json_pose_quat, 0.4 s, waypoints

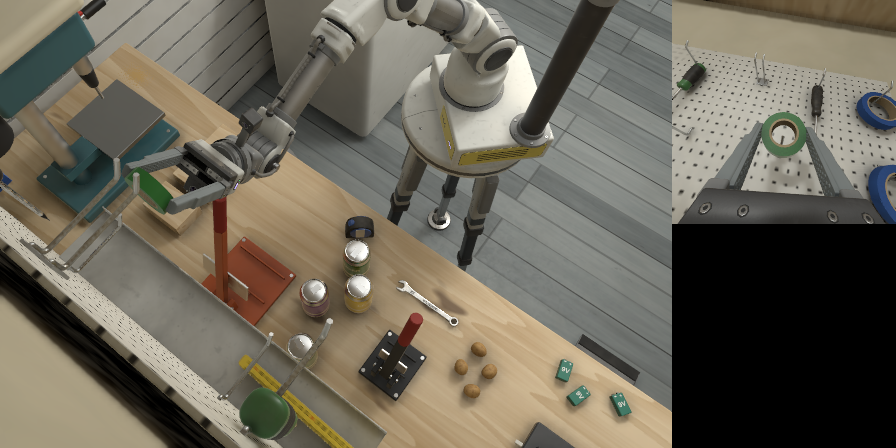R 607 444 748, 44 56 70, 70 -70 12, 60. Camera 424 791 1357, -4 -40 -91, -99 13 -1
{"arm": {"position": [0.607, 0.444, 0.748], "rotation": [0.332, -0.332, -0.199, -0.860], "gripper": 0.060}}

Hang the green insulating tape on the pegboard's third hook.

{"arm": {"position": [0.631, 0.469, 0.749], "rotation": [0.329, -0.333, -0.197, -0.862], "gripper": 0.050}}
